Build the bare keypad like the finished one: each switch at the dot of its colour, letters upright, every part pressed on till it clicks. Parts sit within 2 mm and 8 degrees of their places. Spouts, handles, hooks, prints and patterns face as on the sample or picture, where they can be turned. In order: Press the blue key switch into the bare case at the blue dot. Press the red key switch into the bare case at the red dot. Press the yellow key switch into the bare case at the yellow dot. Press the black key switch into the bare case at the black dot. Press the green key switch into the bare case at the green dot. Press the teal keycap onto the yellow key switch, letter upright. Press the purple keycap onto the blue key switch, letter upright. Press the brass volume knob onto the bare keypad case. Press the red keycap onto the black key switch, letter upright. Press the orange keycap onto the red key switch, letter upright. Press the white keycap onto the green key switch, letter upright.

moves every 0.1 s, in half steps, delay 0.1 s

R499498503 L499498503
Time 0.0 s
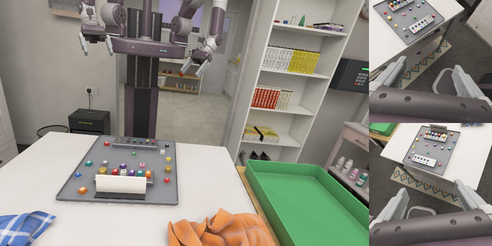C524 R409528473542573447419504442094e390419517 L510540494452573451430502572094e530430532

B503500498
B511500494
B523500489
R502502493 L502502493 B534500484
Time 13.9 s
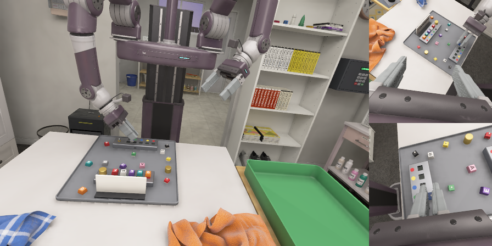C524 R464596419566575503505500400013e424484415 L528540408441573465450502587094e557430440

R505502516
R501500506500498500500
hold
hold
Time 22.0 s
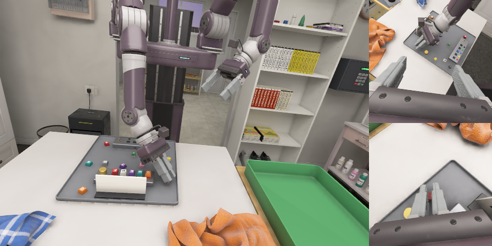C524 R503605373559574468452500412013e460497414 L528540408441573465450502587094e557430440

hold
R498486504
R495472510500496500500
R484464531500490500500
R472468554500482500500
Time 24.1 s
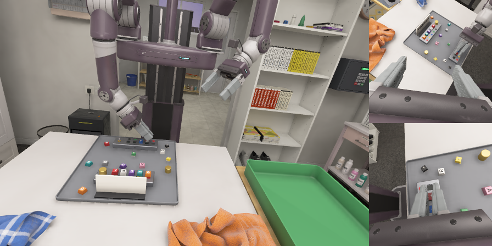C524 R478597423566575505508500400013e439485416 L528540408441573465450502587094e557430440

R499498503
R509500504
R518502506
R523502507
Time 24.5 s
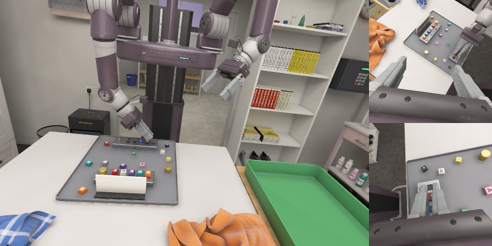C524 R478597423566575505508500400013e439485416 L528540408441573465450502587094e557430440

R521504508
R516506507
R508506505
R501506502
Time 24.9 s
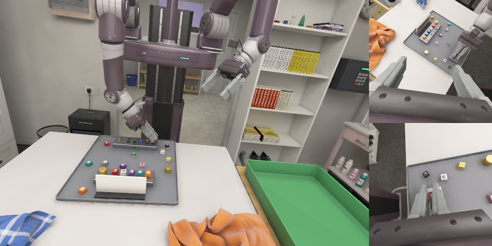C524 R483599424566575505508500400013e444487417 L528540408441573465450502587094e557430440

R498506501499500498500
R498508501
R499508503
R499508503
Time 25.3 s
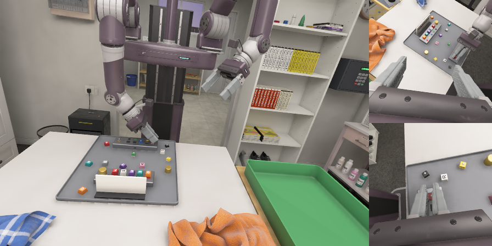C524 R483600424567574505508500400013e444489417 L528540408441573465450502587094e557430440

R499512503
R499514503
R499518503
hold
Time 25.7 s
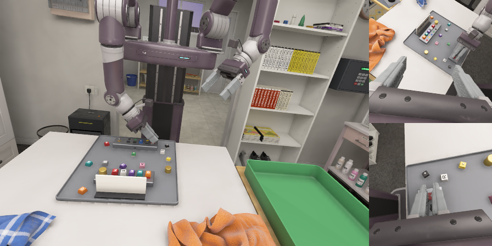C524 R483600424568574505508499400013e444489417 L528540408441573465450502587094e557430440

hold
hold
R499522503
R498524501
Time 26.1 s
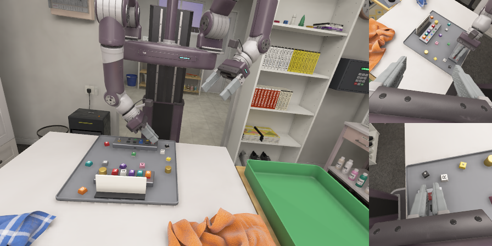C524 R483600424568573505508499400013e444489417 L529540408441573465450502587094e557431440

hold
R497522502
hold
hold
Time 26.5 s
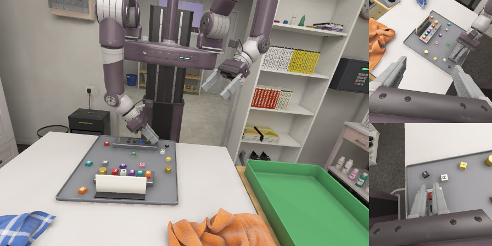C524 R484601424568573505508499400013e443490417 L529540409441573465450502587094e557430440

R497524502
R497526502
hold
hold
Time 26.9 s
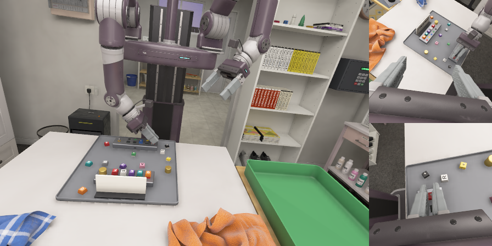C524 R484601424568573505508499400013e443490417 L529540409441573465450502587094e557430440

hold
R497526502
R497528502
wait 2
R497514502
R497502502501500506516
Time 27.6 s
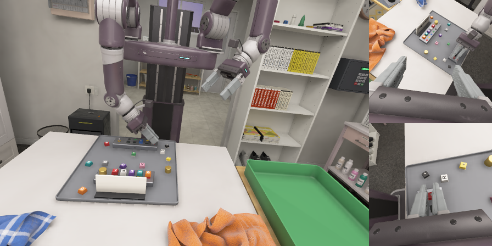C524 R484601424569573505508499400013e443491417 L529540409441573464450502587094e557430440

R497500502
R499498503
hold
hold
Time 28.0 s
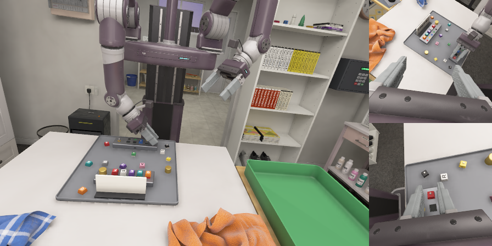C524 R483601424567574505508500400029e444489417 L528540408441573465450502587094e557430440

R498490501
R496482500
R496482500
R498488501
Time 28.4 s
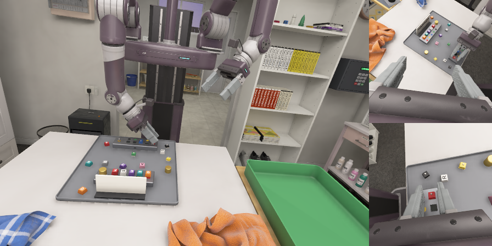C524 R483599425567574505508500400029e444487417 L528540408441573465450502587094e557430440

R499494503
hold
hold
R500500500500500500471
